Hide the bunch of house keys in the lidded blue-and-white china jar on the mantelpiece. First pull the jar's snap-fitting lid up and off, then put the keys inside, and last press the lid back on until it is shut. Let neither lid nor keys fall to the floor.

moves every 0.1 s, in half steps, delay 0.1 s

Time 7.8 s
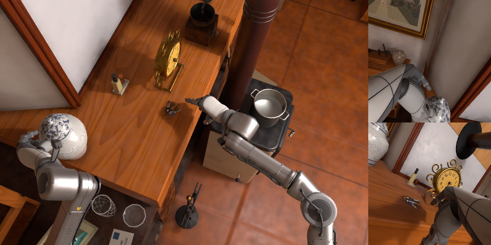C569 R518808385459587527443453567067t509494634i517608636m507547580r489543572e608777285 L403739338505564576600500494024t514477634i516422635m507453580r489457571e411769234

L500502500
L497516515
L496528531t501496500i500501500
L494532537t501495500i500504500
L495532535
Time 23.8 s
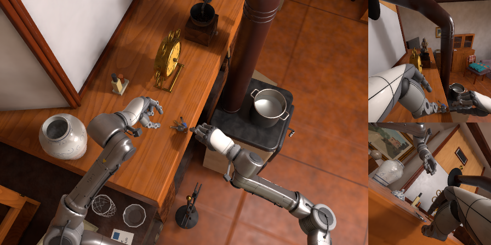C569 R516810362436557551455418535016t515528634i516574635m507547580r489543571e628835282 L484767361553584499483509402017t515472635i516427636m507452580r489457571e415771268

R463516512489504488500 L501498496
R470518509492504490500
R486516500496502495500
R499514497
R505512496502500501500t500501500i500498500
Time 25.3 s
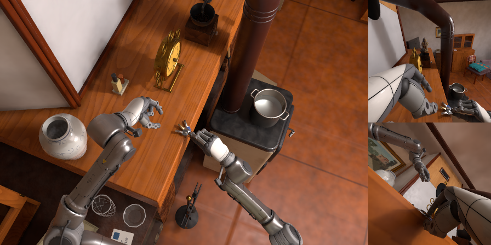C569 R513817363424521562483402513000t517539632i518564633m507547574r489543565e604867268 L484767361553585499483509402017t515472635i516427636m507452580r489457571e415771269

R502492497t499501499i500499499m500500497r500501497
R502492497t499498500i500502500m500500497r500501497
R502492497t499501500i500499500m500501497
R499490497t499502500r500501498
Rt500505499i500496499m500501498r500501499
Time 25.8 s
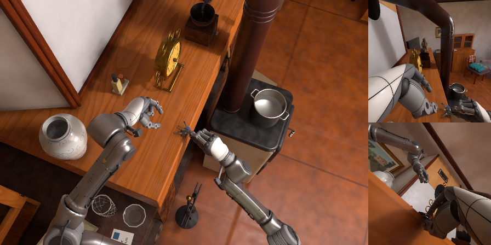C569 R513815363424521562484402513000t517540632i518563633m507547569r489545561e603867268 L484767361553585499483509402017t515472635i516427636m507452580r489457571e415771268

Rt500505499i500496499m500501499r500502499
Rt499495502i499505502m500499512r500498511
Rt499496503i498509503
Ri499508502
Rt500502501r500500502
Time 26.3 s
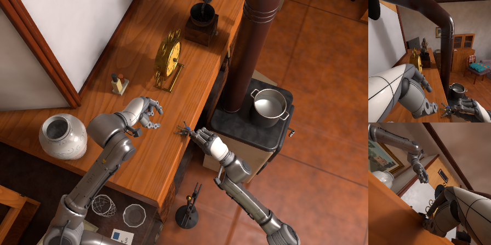C569 R513815363424521562484402513003t517538634i516568635m507546579r489543571e603867268 L484767361553584499483509402017t515472635i516427636m507452580r489457571e415771268

Rt501505500
Rt501505500
Rt501505500
hold
Rt500503498i500495499m499500499r500500499
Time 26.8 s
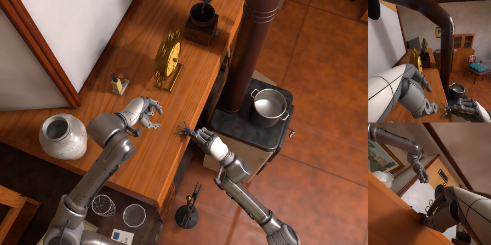C569 R513815363424521562484402513000t518545635i517570635m507547580r489543571e603867268 L484767361553584499483509402017t515472635i516427636m507452580r489457571e415771268

Rt500501500i500499500m499500500r500500499
Ri500497500r500500501
Rt500500501i500497501r500500501
hold
Ri500495500
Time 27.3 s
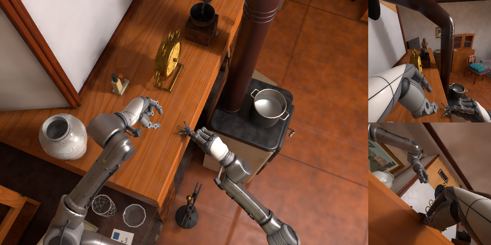C569 R513815363424521562484402513000t518546635i517566636m506547580r489543572e603867268 L484767361553584499483509402017t515472635i516427636m507452580r489457571e415771268

Ri501494500
Ri501494500
Ri501494500
Rt500503499i500496499
Rt501508498i501492497m500500499r500500498
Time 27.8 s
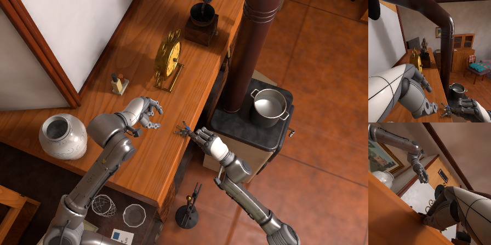C569 R513815363424521562484402513000t518545635i518560637m506547580r489543572e603867268 L484767361553584499483509402017t515472635i516427636m507452580r489457571e415771268

R501496496t501512496i502489495m501500496r500500497
R499480497t501513495i502488495r500500497
R499462497t501512496m500500497r500500497
R496444495498500499500t501511496m500500497r500500497
R493438493493500500500t501509497i502491497m500500497r500500497
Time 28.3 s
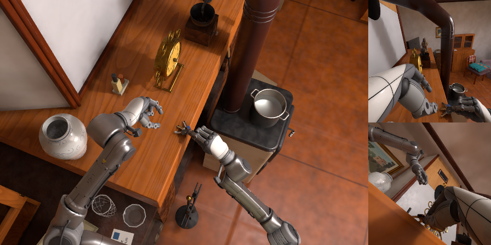C569 R512808363424521562484402514000t518548634i518558635m507547575r489543567e604863271 L484767361553584499483509402017t515472635i516427636m507452580r489457571e415771268

R491448492480502501500t500505498i501494498m500500497r500500497
R493466493470504502500t500504499i500496499m500500497r500501497
R493472493466504501500t500505498i500494498m500501498e520452528
R494474494463504502500t500507498i501493498m500501498r500502499e533436534
R496474495463504502500t501508497i502492497r500501499e536424536
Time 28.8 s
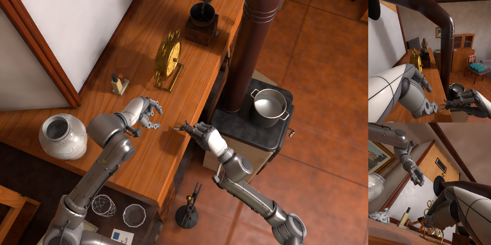C569 R509799363425537556486410540000t518547634i518559636m507548571r489545563e609850278 L484767361554584499483509402017t515472635i516427636m507452580r489457571e415771268

R494472491463504502500t501509497i502491497m500501498r500501498e536412536
R493472493464504500500t501510496i502490496m500501498r500501498e531406533
R493472493464504500500t501511496i501489496m500500498e518412527
R493472493464504500500t501511496e505424521
R493472493464504500500t501511496m500500499r500500499e498426518
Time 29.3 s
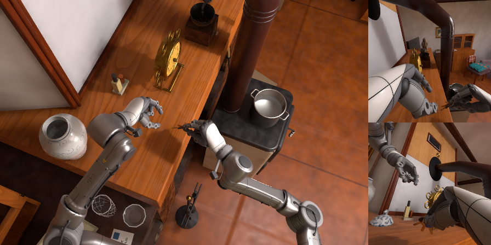C569 R507793361426553542489429569000t518548634i518558635m507548568r489546561e615829286 L484767361553584499483509402017t515472635i516427636m507452580r489457571e415771268

R491472492463504502500t501511496e492424516
R493474493463504502500t501511496e489428512
R494474494464504500500t501511496e484434509
R494474494464504500500t501511496e480432508
R492474494464504500500t501511496e488418504
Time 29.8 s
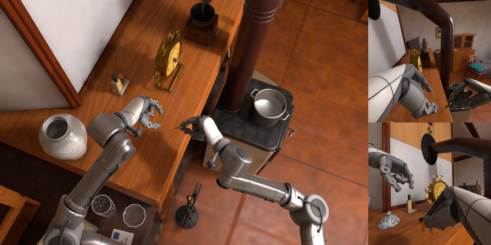C569 R505787360426563524492457590000t518548634i518558635m507549568r489546560e613810289 L484767361553584499483509402017t515472635i516427636m507452580r489457571e415771268

R493474496464504500500t501511496e487410501
R494474494463504502500t501511496
R494474494463504502500t501511496
R492474494464504500500t501511496
R492476494464502500500t501511496
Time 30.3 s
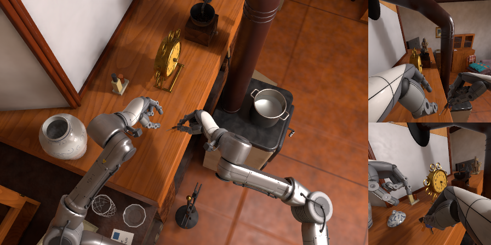C569 R502781359426567503496491600000t518548634i518558635m507549568r489546560e608792288 L484767361553585499483509402017t515472635i516427636m507452580r489457571e415771268

R494480494471502500500t501511496
R497484493478502500500t501511496
R502490494488502499500t501511496
Rt501510496
Rt501510496
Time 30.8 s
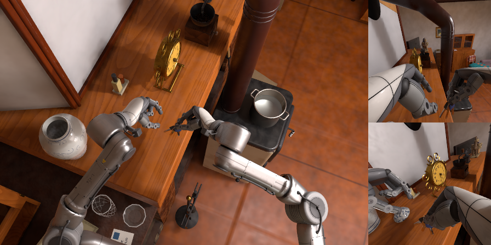C569 R501779358426566492497509600000t518548634i518558635m507549568r489546560e602786287 L484767361553584499483509402017t515472635i516427636m507452580r489457571e415771268

Rt501511496
Rt501511497
Rt501511497
Rt501511496 L504504493495494497500
R501498496t501511496i502488496 L511514491486484493500
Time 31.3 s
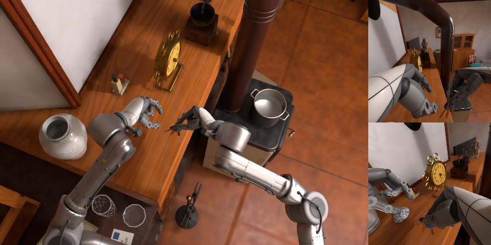C569 R501779358426567492497509600000t518548634i518558636m507549568r489546560e602786287 L484767361554584499484509402017t515472635i516427636m507452580r489457571e415771268

Rt501511496 L518522488478476493500
Rt501511496 L519524486477472492500
Rt501511496 L519524489475472490500
Rt501511496 L518522488475474490500
Rt501511496 L519524489481478492500t500497500i500502500
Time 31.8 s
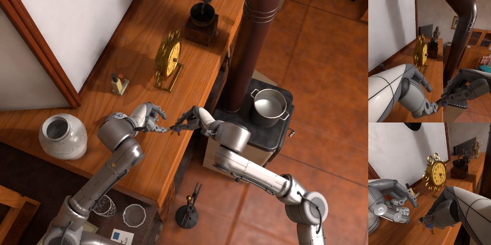C569 R501779358426567492497509600000t518549634i518558636m507549568r489546560e602786287 L489774359562578495509486401017t515472635i516427636m507452580r489457571e415771268

Rt501511496 L523526491489488495500t501491498i501508498m500501499r500500499
Rt501511496 L526526491497494498500t501497500i500502500m500501500r501500500
Rt501511496 L527528492t500494499i500505499m500500499
Rt501511496 L522522493500500500500t500489497i501511497m500500497r500500497
Rt501511496 Lt500502500i500499500m500500501r499500500
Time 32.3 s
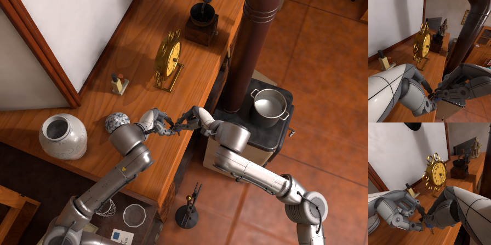C569 R501779358426567492497509600000t518549634i518558636m507549568r489546560e602786287 L494782357565576495515481403006t516465634i517433635m507453579r490457571e415771267

Rt501511496 Li499494501m500500502r500500501
Rt501511496 Lm500500502r500500502
Rt501511496 Lt500499501i500501501
Rt501511496 Lt501496501
Rt501511496 Lt501495500i500504500
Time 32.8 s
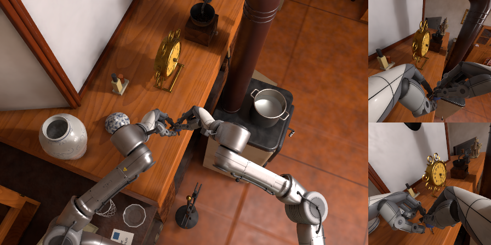C569 R501779358426567492497509600000t518549634i518558636m507549568r489546560e602786287 L495782357565576495515481403008t516467634i517432636m507453580r489457571e415771267

Rt501511496 Lt501495500i500506500
Rt501511496 L502498497t501495500
Rt501511496 Li501505500
Rt501511496 Lt501496500i501506500
Rt501509496i502489496 Lt501495500i501506500
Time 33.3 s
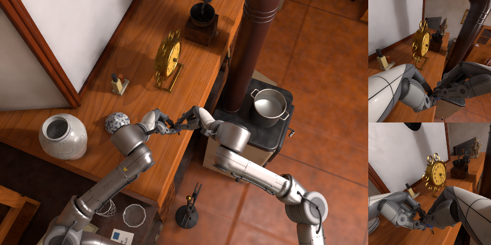C569 R501779358426567492497509600000t518549634i518558636m507549568r489546560e602786287 L495782358565576495515481403000t517460635i517439636m507453580r489457571e415771267

Rt501508497i502491497 Lt501493498i501508497
Rt500506498i501493498r500500501 Lt502479491i504521490m500500497r500500497
Rt501505498i501494498m500499502r500500502 Lt504467483i506531482
Rt500505499m500499503r500499503 Lt505463480i508534479m500500496r500500497
Lt505463480i508535479m500500497r500500497
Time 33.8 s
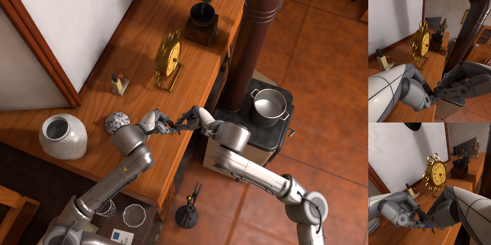C569 R501779358426567492497509600000t518548634i518558636m507548570r489546562e602786287 L495782357565576495515481403000t517457634i518443635m507453577r489457568e415771267

Rm500500502 Lt505463480m500500497r500500497
Rr500500501 Lt505463480m500500497r500500497
Lt505463480m500500497r500499497
Lt505463480m500500497r500499497
Rt501505498i501493498 Lt505463480m500500497r500499497
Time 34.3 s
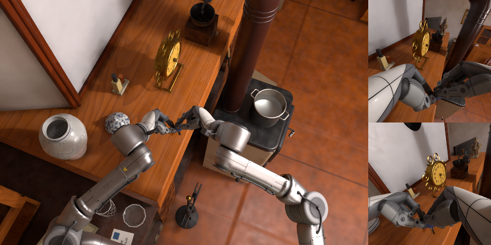C569 R501779358426567492497509600000t518548635i518559636m507548572r489545564e602786287 L495782357565576495515481403000t517457634i518443635m507453573r489456564e415771267

Lt505463480m500500497
Rt501506498m500500499r500500499 L503496495t505463480m500499497r500499498
Lt505463480
Rt501507498i501492497 Lt505463480m500499498r500498499
Rt501508497i501491497m500500499r500500499 Lt505463480
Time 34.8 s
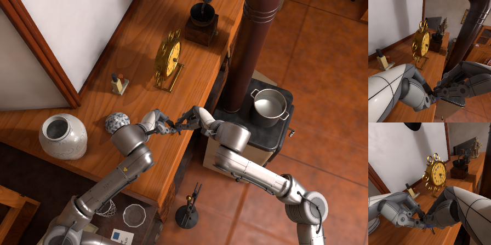C569 R501778358426567492497509600000t518548634i518558636m507548571r489545563e602786287 L495782357565576495515481403000t517457634i518443635m507452569r489454560e415771267

Rt501509496i502490496m500501498r500501498 Lt505463480
Rt500508497i501492497 Lt505463480
Rt500500499i500497499m500500502r500499503 L502496497t505463480
Rt499496500i499501500m500501504r500499505 Lt505463480
Rt499496500i500502500r500498505 Lt505463480
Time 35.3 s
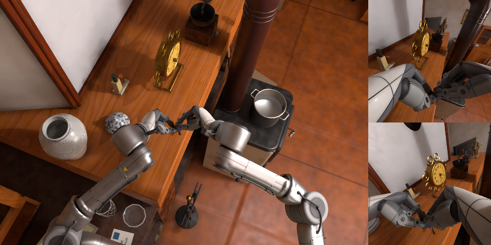C569 R501779358426567492497509600000t518548634i518558636m507548571r489545563e602786287 L495782357565576495515481403000t517457634i518443635m507451568r489453560e415771267

Rt499496501i500502500m500500502r500499503 Lt505463480
Rt499496501i500502500 Lt505463480
Rt499494501i499504500m500499501 Lt505463480
Rt498490500i499507500m500500502r500500502 Lt505463480
Rt498485500i499509500m500500502r500500503 Lt505463480
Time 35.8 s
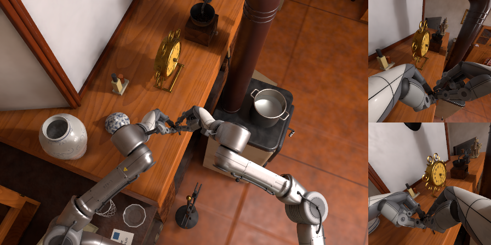C569 R501779358426567492497509600000t517544634i517562635m507549574r489544567e602786287 L495782357565576495515481403000t517457634i518443635m507451568r489453560e415771268

Rt497483500i499509500m500500502 Lt505463480
Rt498491500i499505500m500500502r500500502 Lt505463480
Rt500499500i500501500 Lt505463480
Rt500503500m500500502 Lt503470485i506529484
Lt502477490i504522489m500499499r500500499
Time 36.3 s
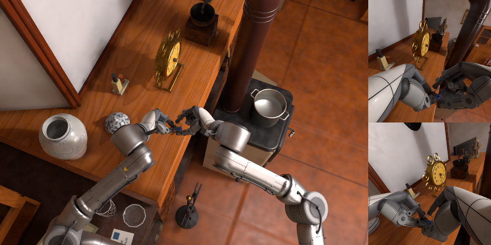C569 R501779358426567492497509600015t515528634i516571635m507549577r489544571e602786287 L495782357565576495515481403000t517457634i518443635m507451568r489453560e415771268

Rm499499501 Lt501481493i503518492
Rm499499501 Lt501481493
Rm500499501 Lt501482493m500501500
Rm500499501 Lt501483493i494518491m500501501r500500501
hold
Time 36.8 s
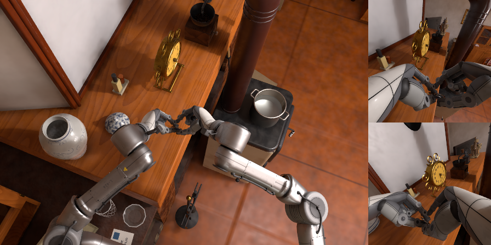C569 R501779358426567492497509600013t515530634i517571635m507548579r489544571e602786287 L495782357565576495515481403000t518455633i528444635m507451567r489453559e415771268

hold
R503498495
hold
hold
Lt505482493i498520491
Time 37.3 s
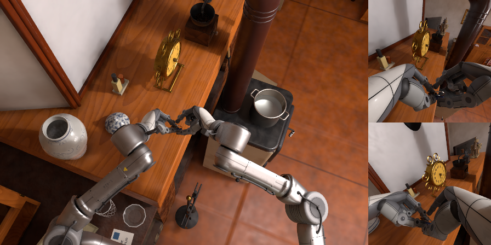C569 R501779358426567492497509600013t515530634i517571635m507547580r489544571e602786287 L495782357565576495515481403000t518456634i524443636m507451568r489453560e415771268

Lt505482493
R508492496 Lt506482493i500519491
R521480497 Lt506481492i504518492
R536470497 Lt506481492
R545464497 Lt506482492i501519491
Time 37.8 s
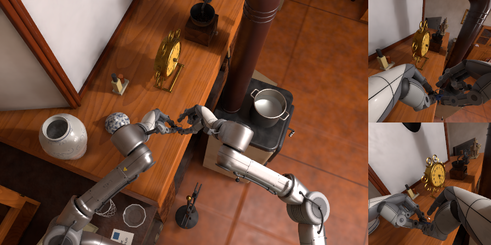C569 R504776358426567492497509600013t515530634i517571635m507547580r489544571e603785287 L495782358565576495515481403000t518456634i524443636m507451568r489453560e415771268

R559458494 L493490493502496501500t506483493i495521489e499506502
R573452491 L472478491503488499500t506484493
R584448489 L448462487506478499500t507483493i499520491
R587444489 L427450483507468500500t508481493i502518492
R567456490 L417442480509464501500t508481493
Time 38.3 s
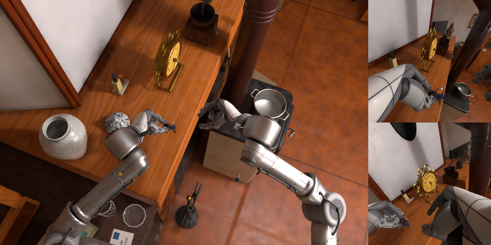C569 R522764358426566492497508600013t515530634i517571635m507547580r489544571e614781286 L487777357565576505527483405000t517457634i521443635m507451568r489453560e414770263

R532478492 L414440481510462499500t508478490i500524488
L414442485510462499500t509474488i500529484
R497500498 L412446487510462499500t509470485i502532482
R499500497 L417450488509462501500t510466482i506533481
L421452485509462501500t511462478i508536478
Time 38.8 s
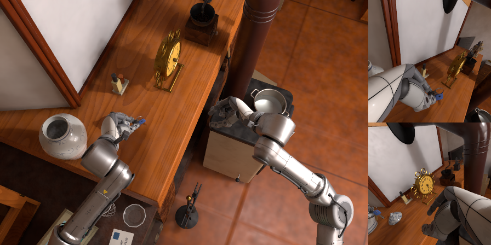C569 R528760357426567492497509600013t515530634i517571635m507547580r489544571e619778284 L462762354559574534558491419000t517457634i518443635m507451568r489453560e412767247

L425454483509464501500t511461477i509537477
L425460483509464501500t511461477e503492473
L416466485510462499500t510462478e503494473
L405470487510462499500t510462478
L400476488509464501500t510462478e500502483
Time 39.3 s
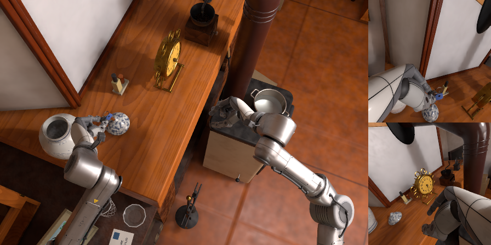C569 R529760357426567492497509600013t515530634i517571635m507547580r489544571e619778284 L439751352543569558582496444000t518456633i518442635m507451568r489453560e413764237

L398484487509462501500t510462478e494512491
L400490488510462499500t510462478e495510489
L401494489510462499500t510462478e493516500
L413496490509466501500t510462478e494514506
Re499492497 L431498492508472503500t510462478
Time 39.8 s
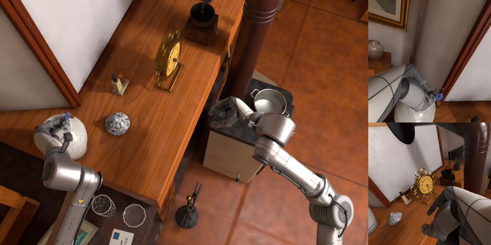C569 R528760357426567492497509600013t515530634i517571635m507547580r489544571e619778285 L410748350521563574597499474000t518456633i518442635m507451568r489453560e412767232

L457498493504480501500t510462478
L484498494502490501500t510462478
Lt510464480i508535479
Lt509472486i506529485m500499499r500500499
Lt508479491i504521490m500499498
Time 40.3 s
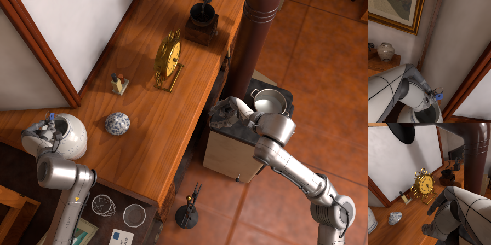C569 R528760357426567492497509600013t515530634i517571635m507547580r489544571e620777284 L402748350511562578599500486000t518456633i518442635m507451568r489453560e412767232

L499506497t508483493i503518492m500500499
L498524499t508483493
L501534498t508482493m500501501
L504534498t508482493r500500501
L502530497t508482493
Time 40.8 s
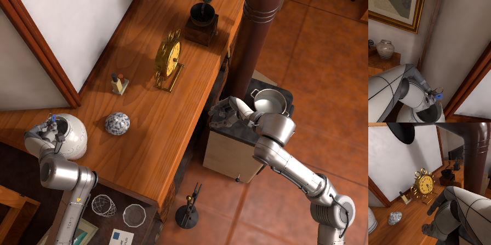C569 R528760357426567492497509600013t515530634i517571635m507547580r489544571e620777284 L401753350511562578599500486000t517457634i518442635m507451567r489453559e412768230

L501530496t508482493
L502524497t504491497i501509497
Lt500501500i499500500r500500499
hold
Li500499500
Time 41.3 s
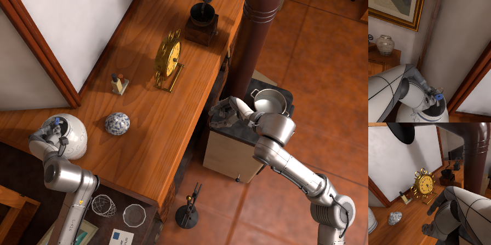C569 R528760357426567492497509600013t515530634i517571635m507547580r489544571e620777284 L401760351511562578599500486000t517458634i517441636m507451567r489453560e412769227

Lt500500499
Lt500501500i500499500
Lt499505500i499495499m500500502r500501503
Lt499508501i499492500m500501505r500502505
Li499492500m500503506r500501505
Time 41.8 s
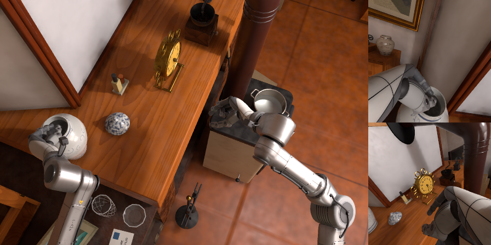C569 R528760357426567492497509600013t515530634i517571635m507547580r489544571e620777284 L401759351511562578599500486003t516463634i517436635m507452570r489454562e412768227

Lt499504500m500500505r500501506
Lm500500505r500501506
Lt500501500m500499504r500501505
Lm499499503r500501503
Lm499500502r500501502
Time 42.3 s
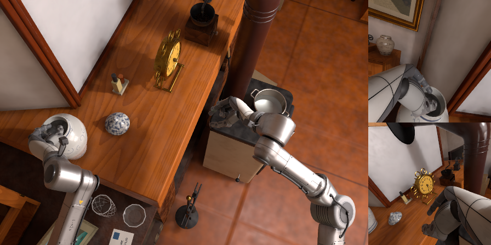C569 R528760357426567492497509600013t515530634i517571635m507547580r489544571e620777284 L401759351511562578599500486009t516467634i516431635m507453577r489456570e412768227

Lm500500502
Lm500500502
Lm500500502
L504482493t500504500i500497500
L511456495t499507500i500493500
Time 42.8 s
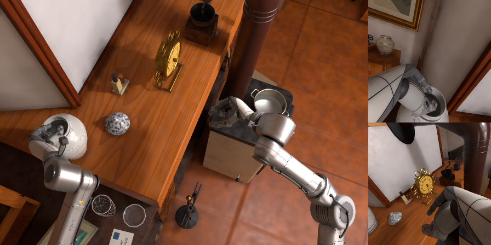C569 R528760357426567492497509600013t515530634i517571635m507547580r489544571e620777284 L402759351511562578599500486009t516467634i517431635m507453580r489457571e412768227

L532452507500498500500t499509500i500491500
L565474525498496499500
L585496538497494501500
L592506542
L592508542499496502500e502506590
